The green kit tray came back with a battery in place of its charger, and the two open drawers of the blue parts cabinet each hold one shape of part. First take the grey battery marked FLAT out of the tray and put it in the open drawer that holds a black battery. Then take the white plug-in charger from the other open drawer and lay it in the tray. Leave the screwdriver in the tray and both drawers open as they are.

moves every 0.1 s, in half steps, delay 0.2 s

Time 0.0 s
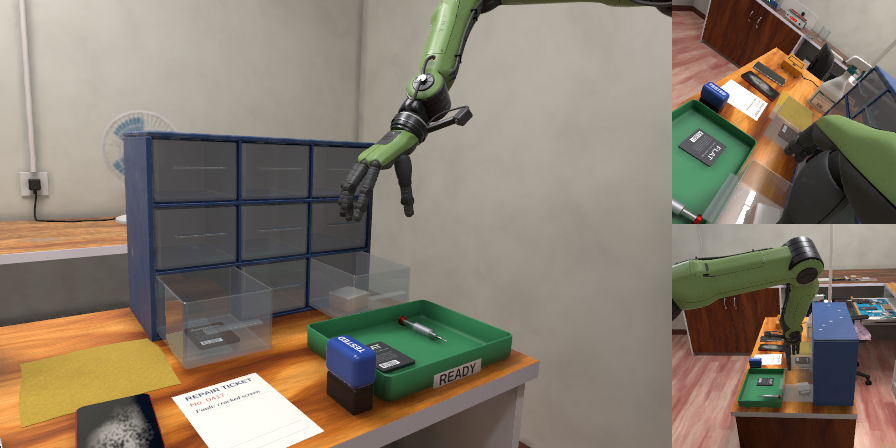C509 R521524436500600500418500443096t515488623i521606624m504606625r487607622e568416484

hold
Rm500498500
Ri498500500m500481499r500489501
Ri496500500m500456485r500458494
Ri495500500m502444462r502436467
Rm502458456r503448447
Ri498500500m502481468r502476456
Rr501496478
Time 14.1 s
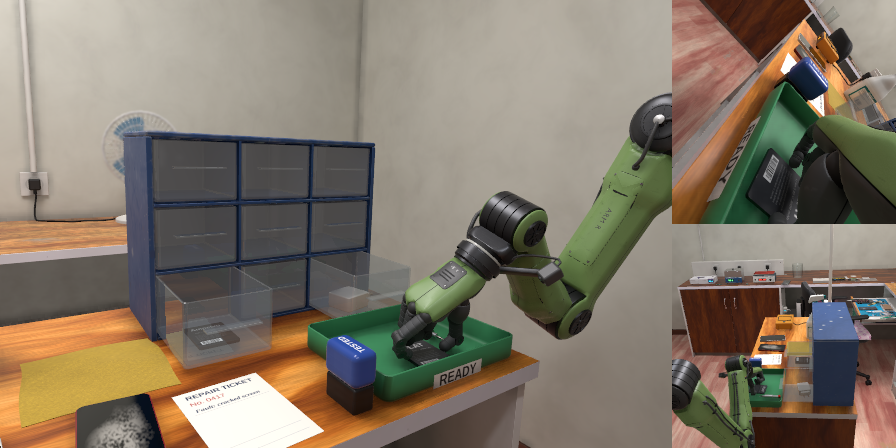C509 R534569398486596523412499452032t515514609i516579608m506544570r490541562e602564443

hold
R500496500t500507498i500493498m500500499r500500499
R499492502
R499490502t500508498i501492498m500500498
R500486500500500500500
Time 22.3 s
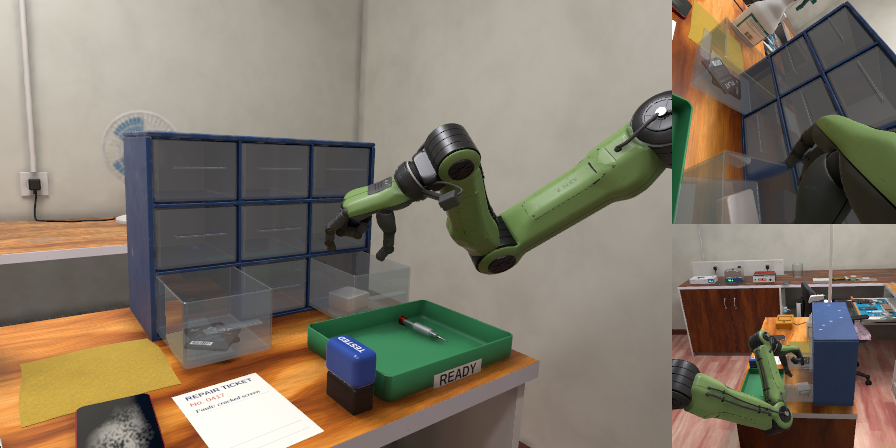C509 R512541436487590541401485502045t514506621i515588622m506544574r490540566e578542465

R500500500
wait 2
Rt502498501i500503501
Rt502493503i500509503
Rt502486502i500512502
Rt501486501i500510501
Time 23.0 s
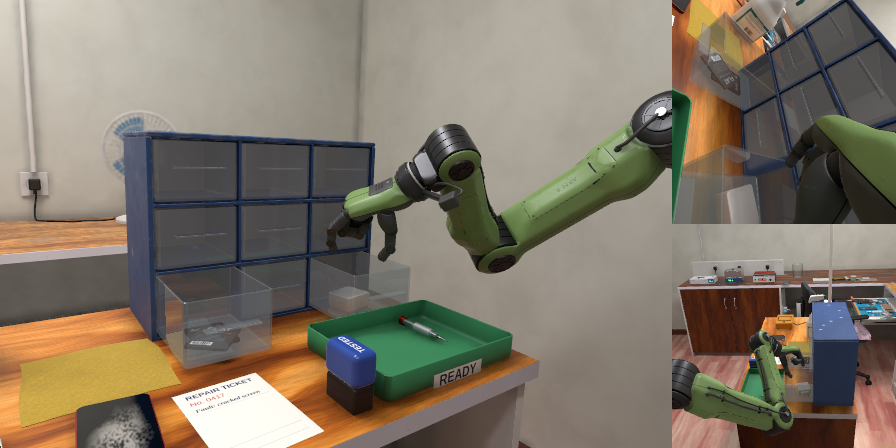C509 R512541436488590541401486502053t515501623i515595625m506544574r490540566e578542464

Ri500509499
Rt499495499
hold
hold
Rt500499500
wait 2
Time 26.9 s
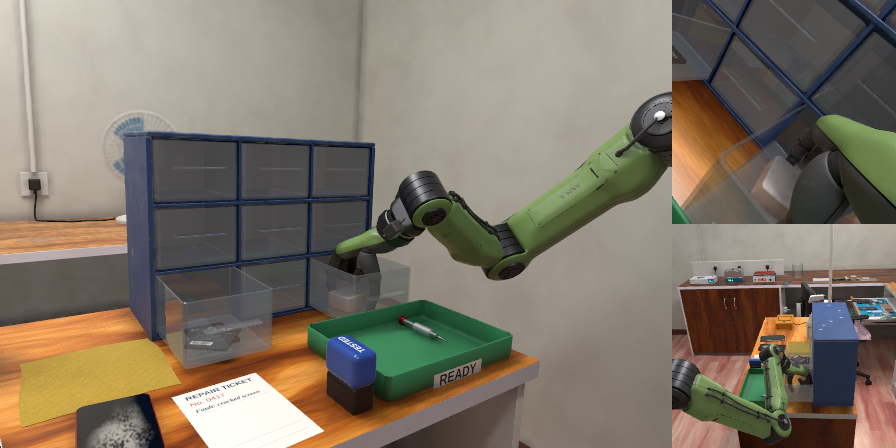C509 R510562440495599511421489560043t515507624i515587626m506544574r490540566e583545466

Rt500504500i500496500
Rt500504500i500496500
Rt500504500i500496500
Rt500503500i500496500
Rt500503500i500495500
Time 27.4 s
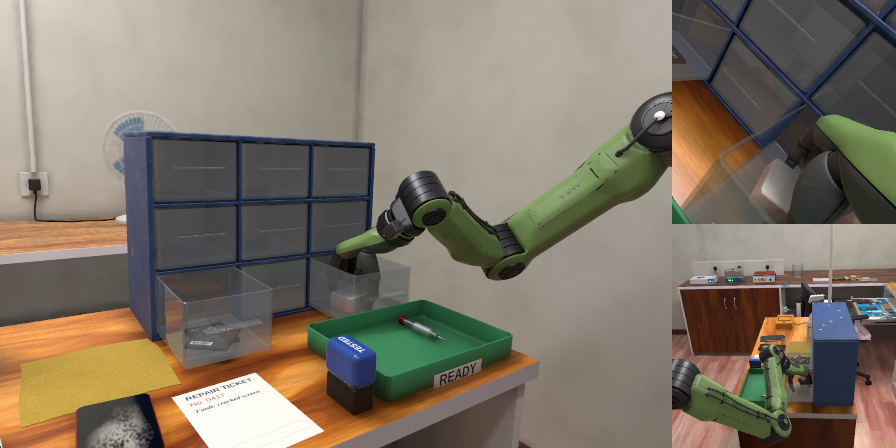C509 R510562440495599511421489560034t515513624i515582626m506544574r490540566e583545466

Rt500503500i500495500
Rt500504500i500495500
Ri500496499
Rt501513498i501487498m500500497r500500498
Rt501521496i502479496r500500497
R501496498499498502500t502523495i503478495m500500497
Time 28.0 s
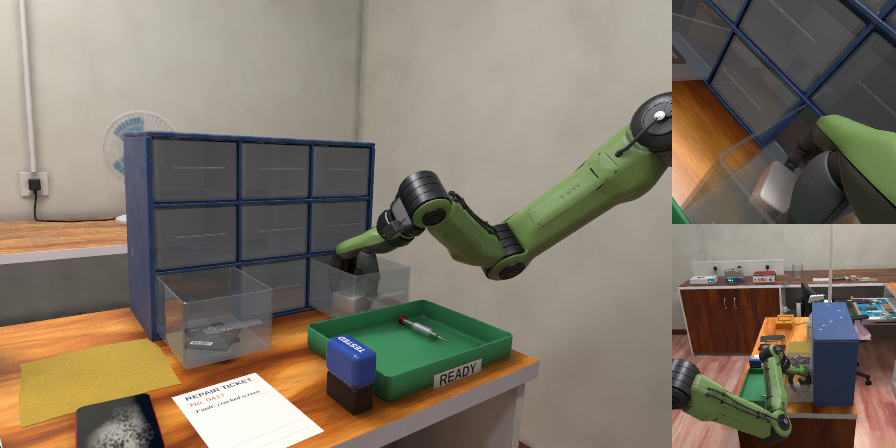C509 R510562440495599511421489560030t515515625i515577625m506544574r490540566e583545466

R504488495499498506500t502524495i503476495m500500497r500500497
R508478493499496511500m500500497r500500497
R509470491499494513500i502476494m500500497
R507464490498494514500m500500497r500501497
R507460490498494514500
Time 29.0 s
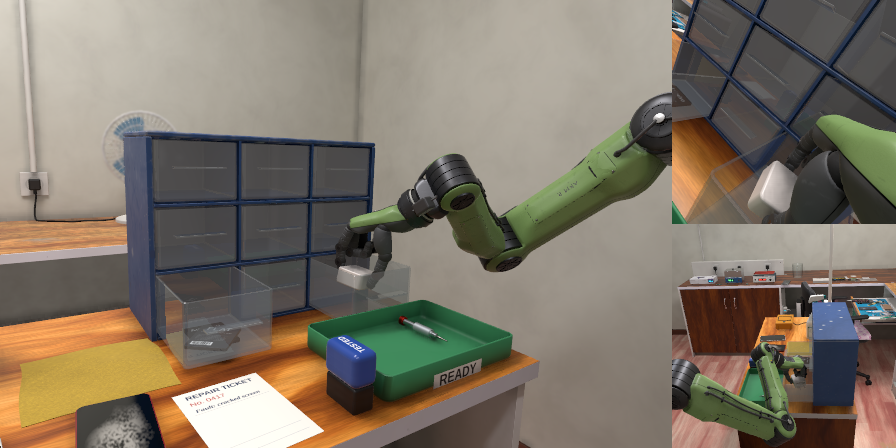C509 R512547436473596507420474553028t515517624i515576625m506544565r490542557e584542473

R509456486497490521500m500501499r500501499
R511452481496486522500
R514452474495482524500
R516458466494478523500
R518466457492474523500
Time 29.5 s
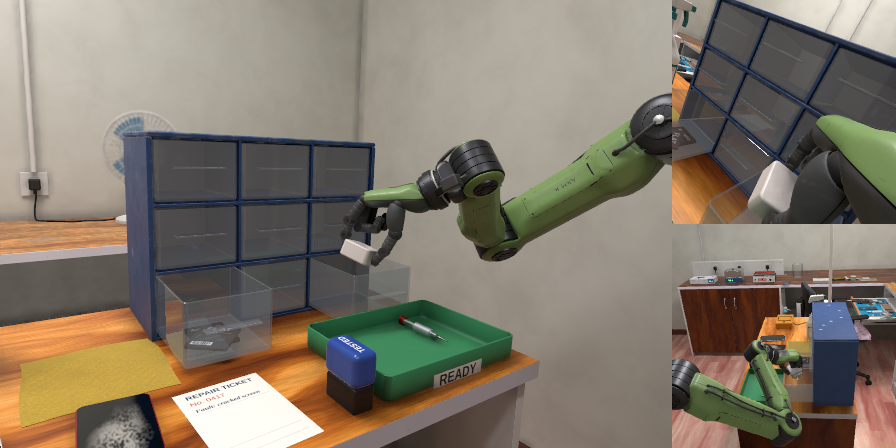C509 R514536432457590502420462546028t515517624i515576625m506545563r490543555e585537480

R521476450493470519500
R523484445495468515500
R525496437498466510500
R527512427500464504500
R526530424506468496500
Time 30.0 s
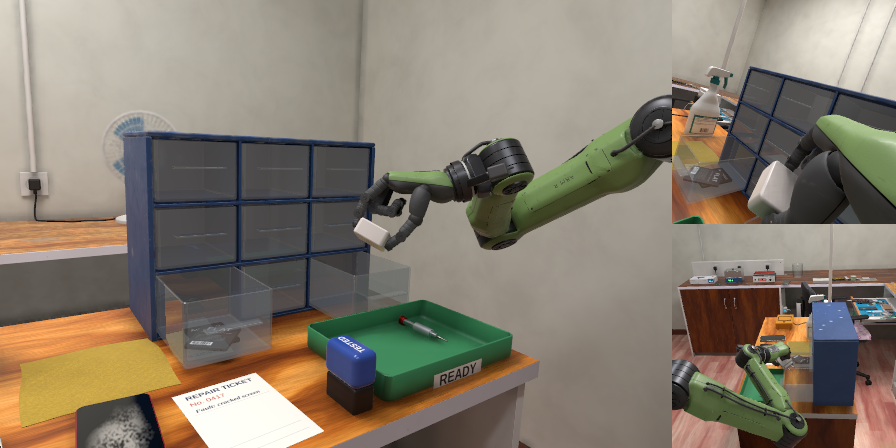C509 R519529418444581482418449525028t515517624i515576625m506545563r490543555e588536484

R524544430511474490500
R517556440517480483500
R509566451521486479500
R503564464523490475500
R500558476522492477500
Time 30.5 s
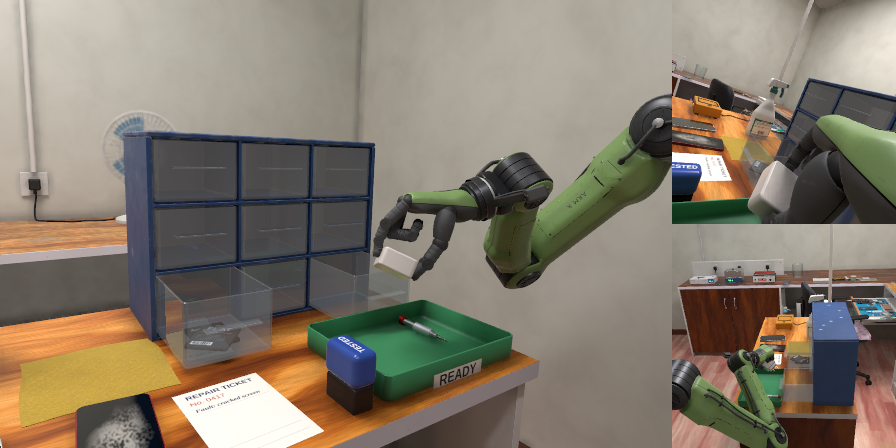C509 R525542401458589480410457500028t515517624i515576625m506545563r490543555e595555462

R500546485518494480500
R500536491514496484500
R500522496509496491500
R499508497504498495500
hold
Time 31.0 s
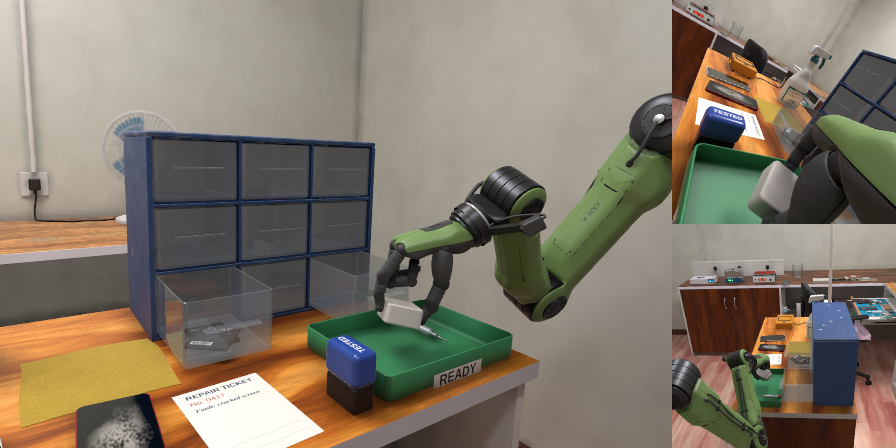C509 R525553397474596492404473490028t515517624i515576625m506545563r490543555e596560450

hold
hold
R500512500504500495500
R498524499509498491500
R497530496510496487500
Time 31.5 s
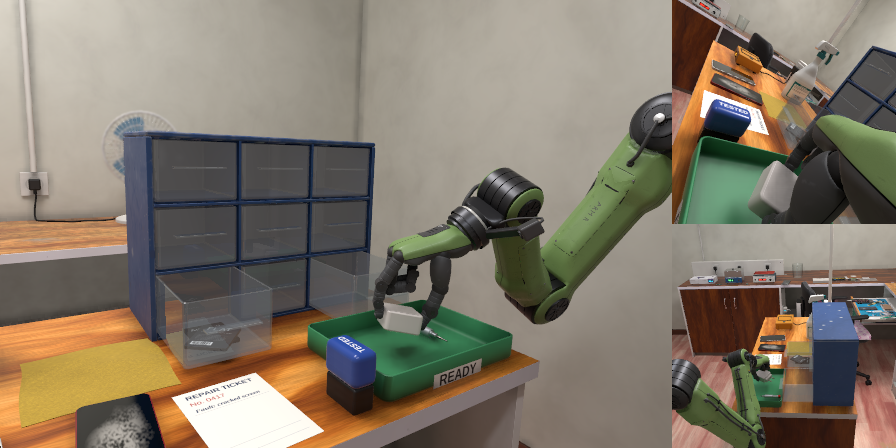C509 R525554397475597493404474490028t515517625i515576625m506545563r490543555e596560449

R497530496510496487500
R499528497510498489500
R500522500506498492500
R500514500504498495500
R501510498504498495500
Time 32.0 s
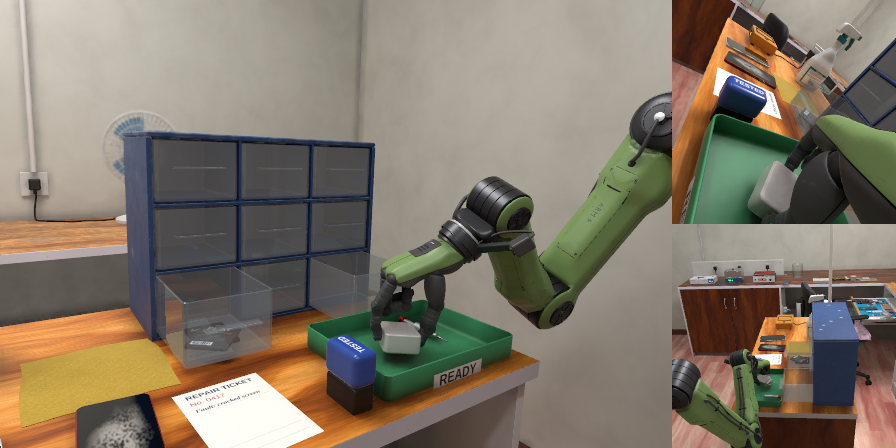C509 R525562397486599501402486485028t515517625i515576625m506545563r490543555e596561445

R499506497
hold
hold
hold
Rt501513498i501488498
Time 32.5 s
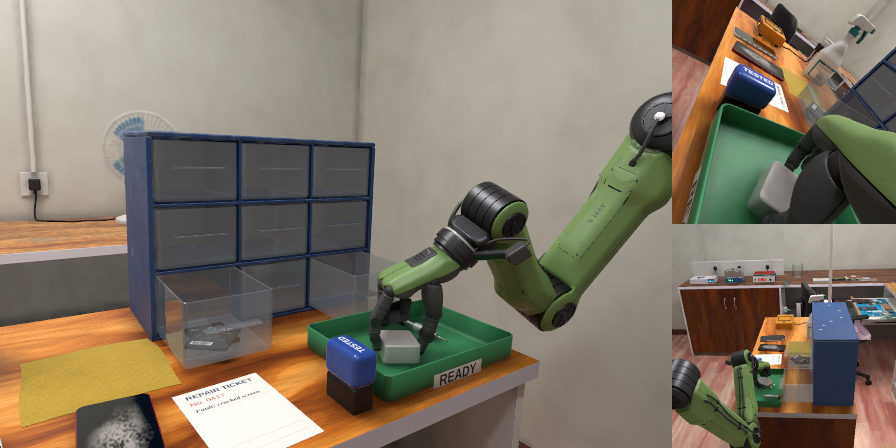C509 R525564397488599504402489484028t515517624i515576625m506545563r490543555e596561444

Rt499500500i500499500
Rt500498500i500501500
Rt500497500i500503500
Rt500497500i500504500
Rt500493500i500508500m500499503r500499502
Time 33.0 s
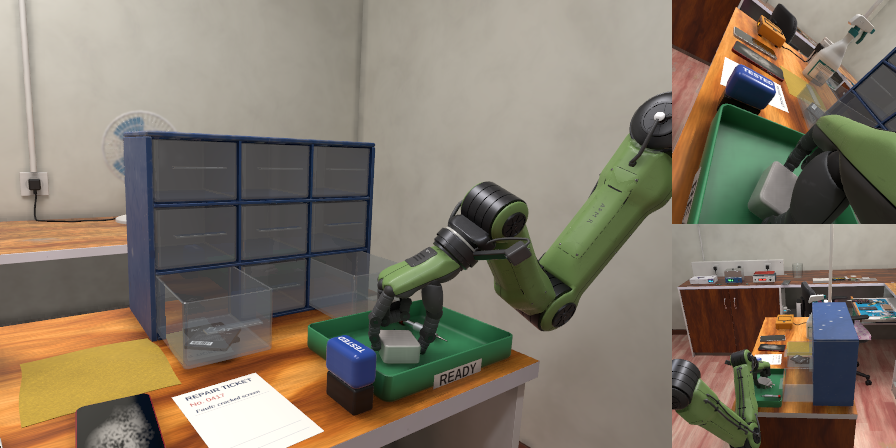C509 R525564397488599503402489484032t515514625i515578625m506545563r490543555e596561444

Rt500489500i500511500m500500506r500499505
Rt500491500m500500506r500499505
Rt500495500m500500506r500499505
Rm500499505r500499505
R502494501m500499504r500499505
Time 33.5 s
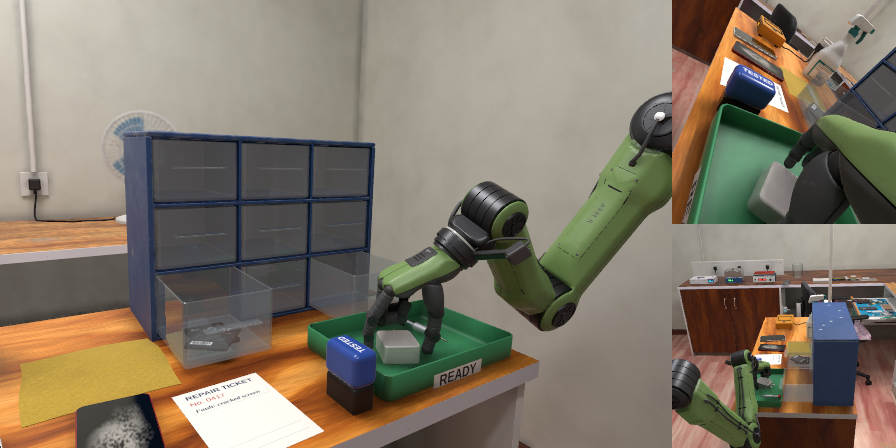C509 R525564397488599503402489484049t515503625i515590625m506544569r490542561e596561444

R502484501501500503500m500500503r500499504
R504468502499498506500
R506454501500496509500
R512438503500494513500
R520420505501492516500
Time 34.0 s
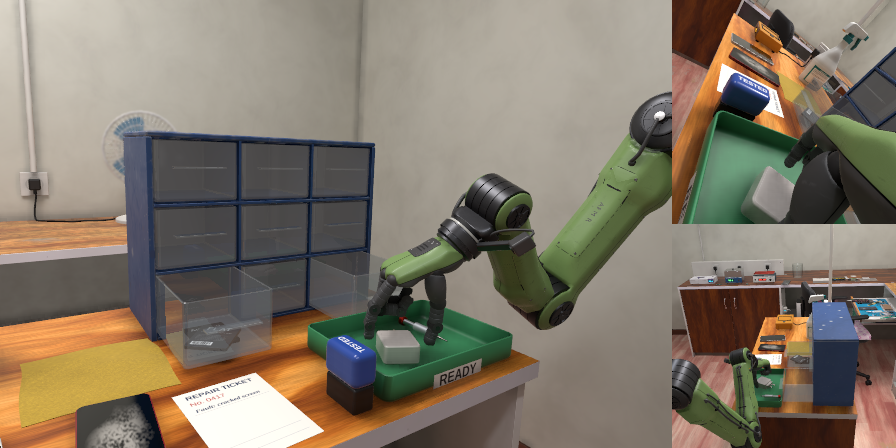C509 R526556397483598503403484482049t515503625i515590625m506544574r490540566e594560444

R525412507502492519500
R527414508502492519500
R525428507503492517500
R519444507503494512500
R512464503501498507500
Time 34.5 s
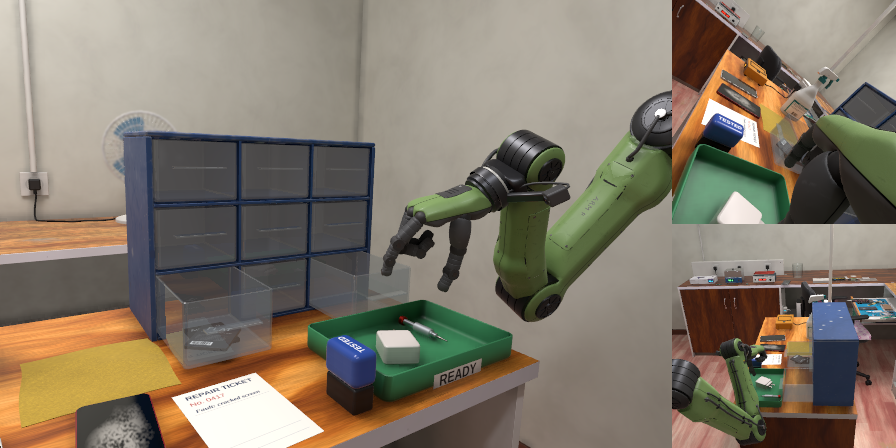C509 R531536399468595503408469475049t515503625i515590625m506544574r490540566e588556444

hold
hold
R500500500500500500500
R500500500
hold
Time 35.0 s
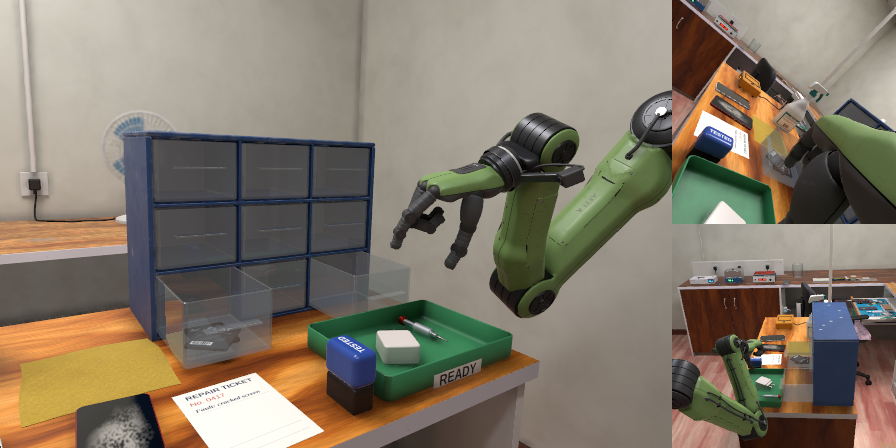C509 R532531399465593503409467474049t515503625i515590625m506544574r490540566e586555443

hold
hold
hold
hold
hold
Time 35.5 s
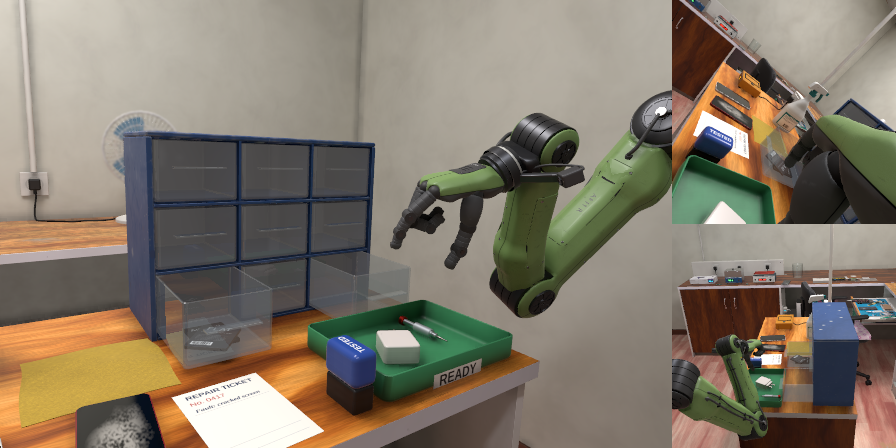C509 R532531400465593503409467474049t515503625i515590625m506544574r490540566e586555443

done
